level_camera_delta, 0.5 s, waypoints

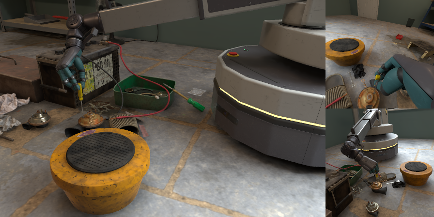R -276 344 841, 39 88 -26, -58 2 -81, 6, tips 14 37 121, 24 59 122, 5 57 123, -8 29 64, -17 31 56. Camera 517, 1 45 89, 100 -3 0

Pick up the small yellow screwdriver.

R500500502500500500494t502520491i498491497m500492496r500499500l501500500
